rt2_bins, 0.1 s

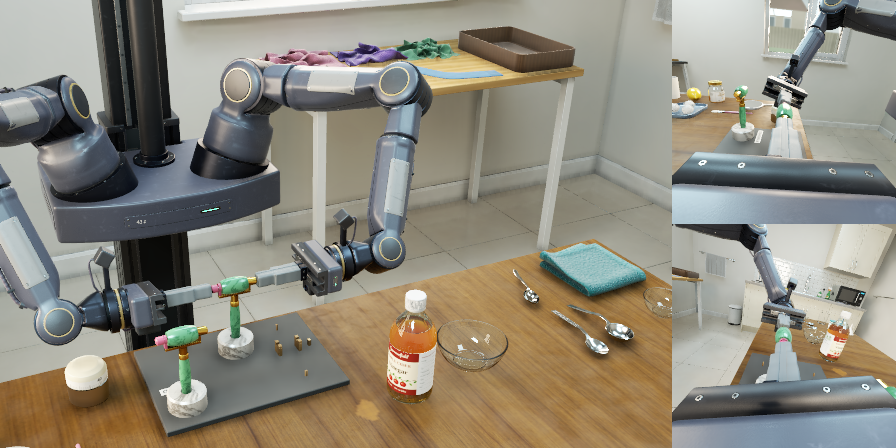R 502 -51 137, 2 100 0, 95 -1 31, 0. L 503 51 138, 0 -100 0, -100 0 0, 0. Base. Camera 1553 -327 794, -81 39 -45, 43 90 2

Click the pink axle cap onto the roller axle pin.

0 128 130 128 128 128 128 255 128 126 129 128 128 128 255 128 128 128
